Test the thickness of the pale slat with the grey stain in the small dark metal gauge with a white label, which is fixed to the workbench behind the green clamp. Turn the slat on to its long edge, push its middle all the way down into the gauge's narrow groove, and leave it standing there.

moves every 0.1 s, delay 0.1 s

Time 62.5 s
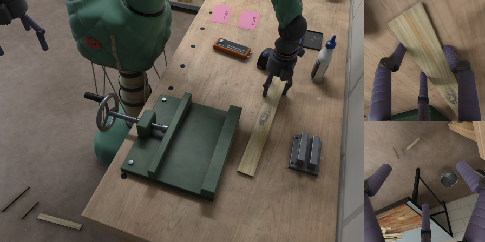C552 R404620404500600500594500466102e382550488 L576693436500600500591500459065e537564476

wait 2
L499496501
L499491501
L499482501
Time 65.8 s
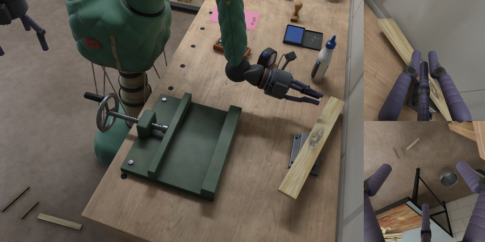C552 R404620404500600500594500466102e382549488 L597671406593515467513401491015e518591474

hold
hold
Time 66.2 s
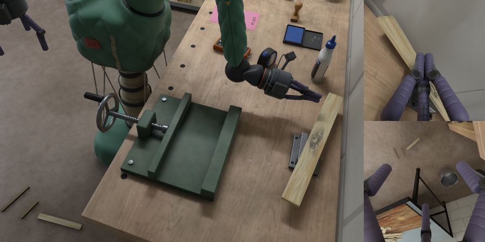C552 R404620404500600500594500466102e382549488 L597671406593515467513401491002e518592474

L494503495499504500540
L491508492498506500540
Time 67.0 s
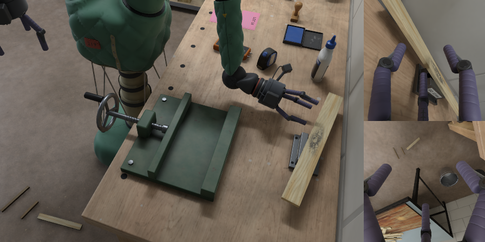C552 R404620404500600500594500466102e382549488 L593681401588513453511401493066e519598472

hold
hold
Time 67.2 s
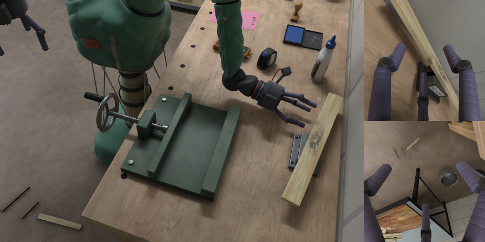C552 R404620404500600500594500466102e382549488 L592683400587512452511401494066e520601472

hold
hold
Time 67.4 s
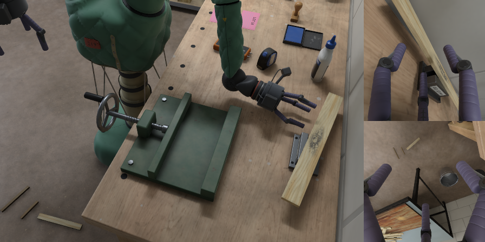C552 R404620404500600500594500466102e382549488 L592684400587512452511401494066e520601472

L501498500
L504498498
L511499494
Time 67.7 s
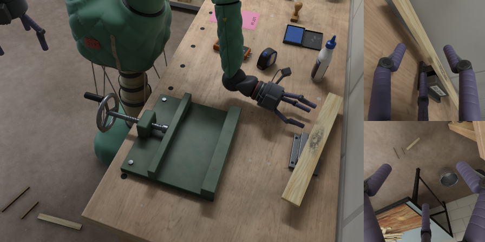C552 R404620404500600500594500466102e382549488 L593684400587512452511401494066e520601472

L519500491
L524500488
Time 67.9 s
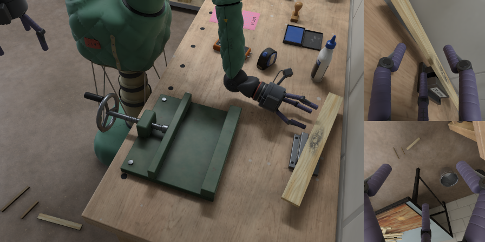C552 R404620404500600500594500466102e382549488 L594684399587512452511401494066e521602471

L525501487
L520499490
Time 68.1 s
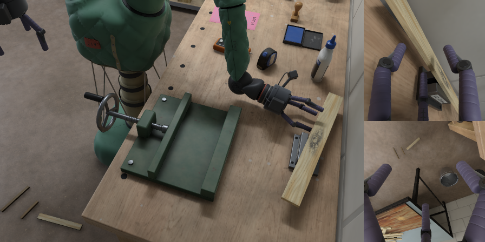C552 R404620404500600500594500466102e382549488 L598684397587512452511401494066e522603470

L513499493
L506498497
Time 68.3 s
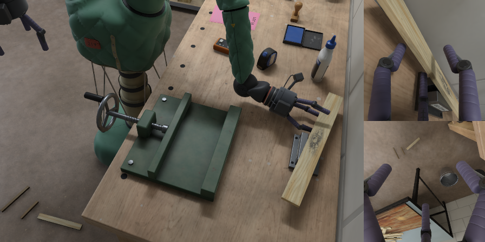C552 R404620404500600500594500466102e382549488 L602685395587512452511401494066e524605469

hold
L501497501
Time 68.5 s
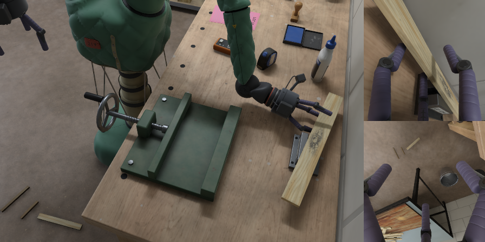C552 R404620404500600500594500466102e382549488 L603685394587512452511401494066e524606468

L500498501500500499460
L500498502500500499460
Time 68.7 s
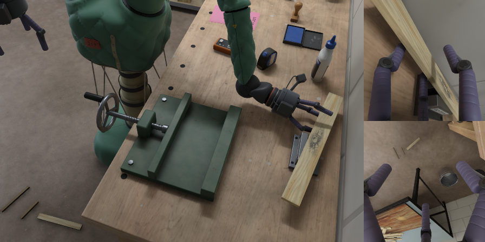C552 R404620404500600500594500466102e382549488 L603685394587512452511401494066e524606468

L499498501500500500460
L499498501500500500500
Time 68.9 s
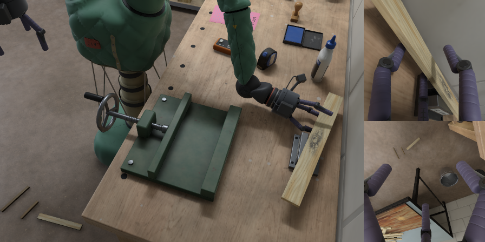C552 R404620404500600500594500466102e382549488 L603685394587512452510401494066e524606468

L499498501500500500460
L499498501500500500460
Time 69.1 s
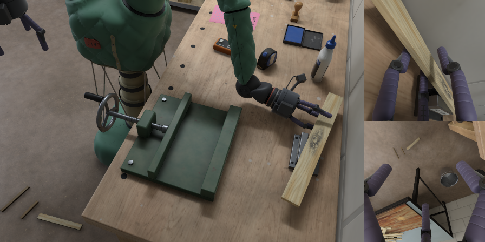C552 R404620404500600500594500466102e382549488 L603685394587512452510401494037e524606468

L500497502500500500471
hold
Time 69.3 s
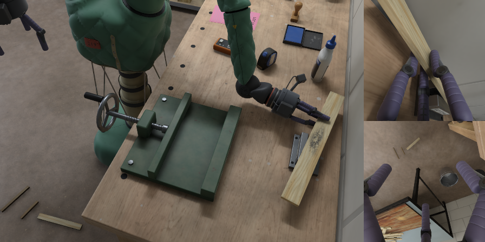C552 R404620404500600500594500466102e382549488 L603685394587512452510401493017e524606468

L499498502
hold
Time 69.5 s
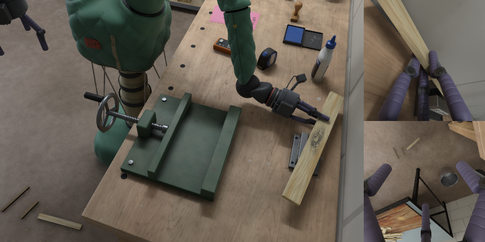C552 R404620404500600500594500466102e382549488 L603684394587512452510401494016e524606468

L499498501
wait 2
L499496501
L499494501
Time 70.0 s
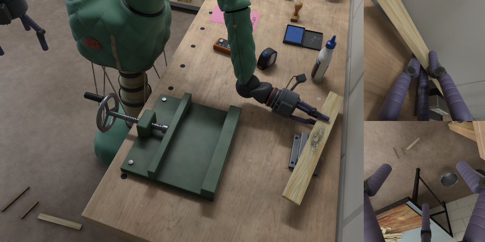C552 R404620404500600500594500466102e382549488 L603685394587512452510401494016e524606468

L499488501
L500482501500500501500
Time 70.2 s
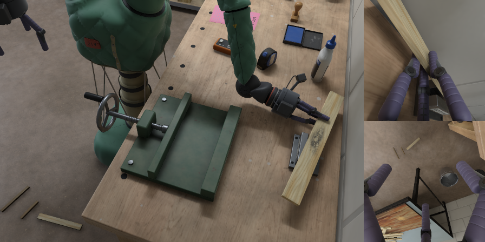C552 R404620404500600500594500466102e382549488 L603684394587512452510401493016e524606468

L499477501501500503500
L499475502503499507500
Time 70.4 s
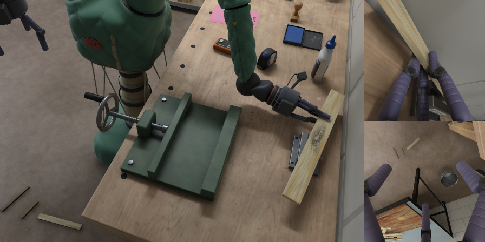C552 R404620404500600500594500466102e382549488 L603682394587513452511401493016e524604469

L497479501505498512500
L496484501508497517500
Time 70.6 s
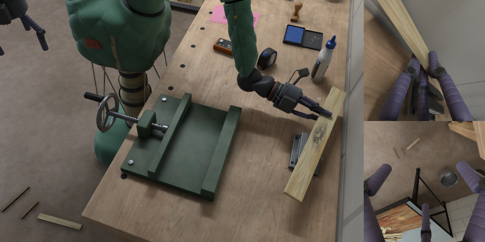C552 R404620404500600500594500466102e382549488 L603678394586517452514401491016e523600470

L495491500509497521500
L494494500510497523500
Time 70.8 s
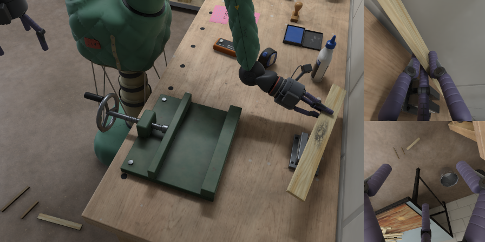C552 R404620404500600500594500466102e382549488 L602676394585527455523404487016e522594471

L493496500510497524500
L492496500511497524500
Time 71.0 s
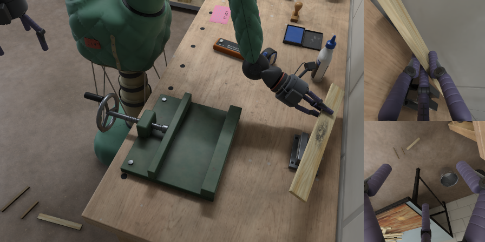C552 R404620404500600500594500466102e382549488 L602676394582539458535408482016e522589472

L492496499511497524500
L492496499511497524500
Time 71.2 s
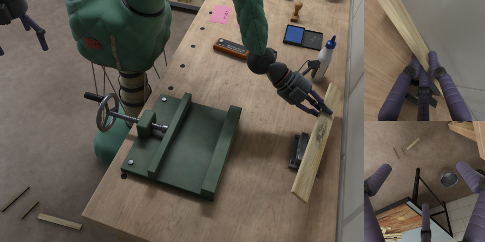C552 R404620404500600500594500466102e382549488 L601676394577552463547415477016e523583471

L492497498510497523500
L493496499510497523500
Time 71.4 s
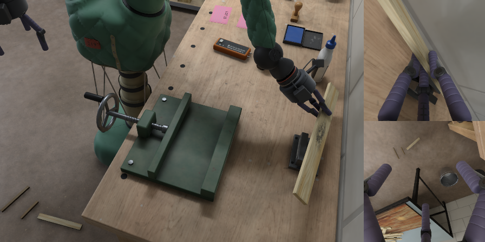C552 R404620404500600500594500466102e382549488 L600675394570564468557423473016e524578470

L493496499509498522500
L493496499509498522500
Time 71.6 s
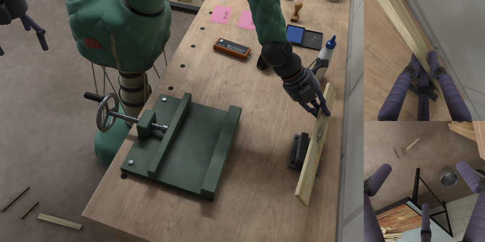C552 R404620404500600500594500466102e382549488 L599675393563573473566432469016e527574468

L493496499509497522500
L493495499510497523500
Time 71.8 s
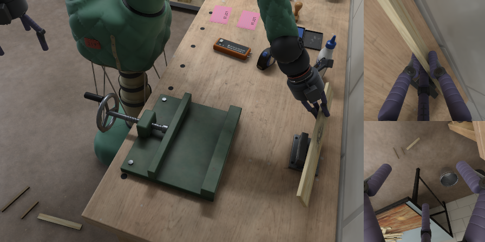C552 R404620404500600500594500466102e382549488 L598675393554581478574441467016e529571466

L492496499510497524500
L492496498510498525500
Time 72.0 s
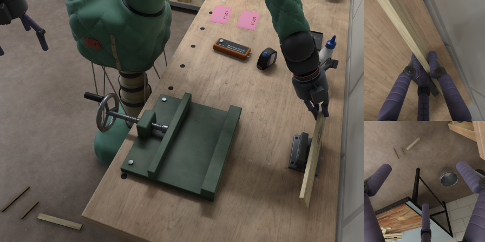C552 R404620404500600500594500466102e382549489 L597675393545588484581453466016e531570464

L491497497510498525500
L492497497510498524500
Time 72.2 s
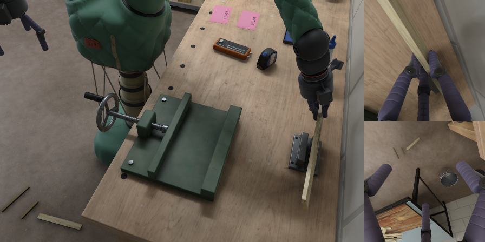C552 R404620404500600500594500466102e382549489 L596674393533594490587466464016e533571462

L493498497510497523500
L493499498509497521500
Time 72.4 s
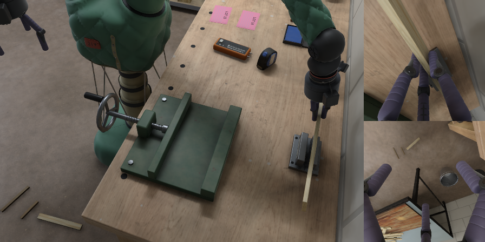C552 R404620404500600500594500466102e382549489 L595674392521598497591479464016e535576460

L494499499507498517500
L495498500505499512500
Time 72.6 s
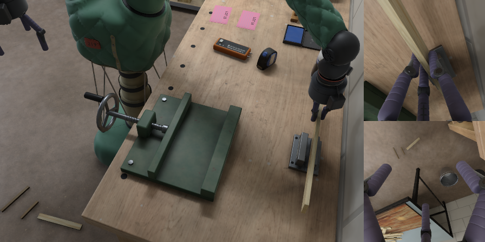C552 R404620404500600500594500466102e382549489 L595674391510599502593492465016e538582457

hold
hold
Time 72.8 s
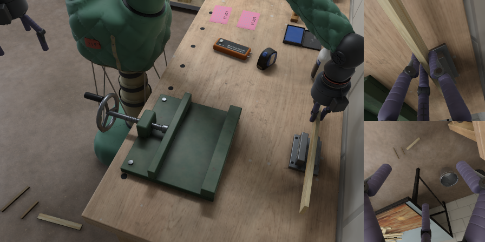C552 R404620404500600500594500466102e382549489 L594675391503600505594499465016e539587454

hold
hold
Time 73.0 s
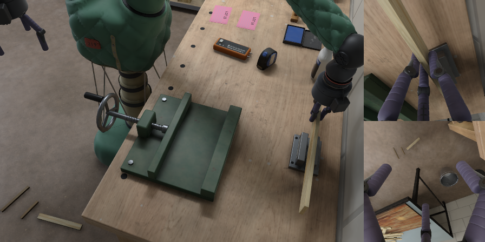C552 R404620404500600500594500466102e382549489 L594674391502600506594500465016e539589454

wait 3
L500499502499500500500
L500500502
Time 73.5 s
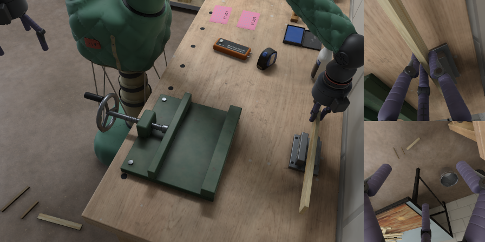C552 R404620404500600500594500466102e382549489 L594674391502600506594500465016e539589454

L500503502498499500500
L500506502
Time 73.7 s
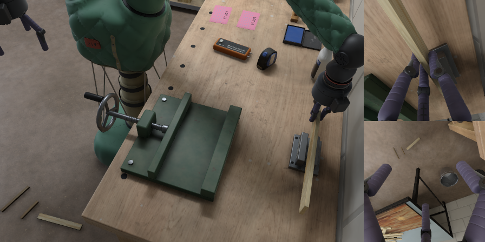C552 R404620404500600500594500466102e382549489 L594675391502600506594500465016e540589454

L500511502
L500515502
